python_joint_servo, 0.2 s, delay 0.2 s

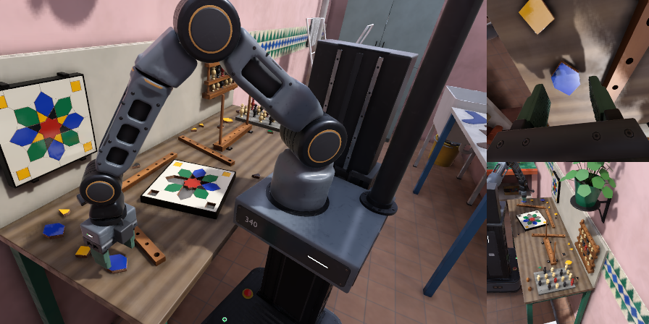R joints 36 44 109 0 27 42, 410 -252 47, 0 0 -100, -98 -21 0, 57. Torso joints 552. Base. Camera 616 210 561, -71 -49 -50, -61 79 10
arm.servo_j([0.624, 0.766, 1.894, -0.003, 0.479, 0.741])
arm.gripper.move(0.057)
torso.move(0.552)
base.move(0.000, 0.000, 0.000)

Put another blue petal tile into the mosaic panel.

arm.servo_j([0.621, 0.824, 1.875, 0.004, 0.435, 0.749])
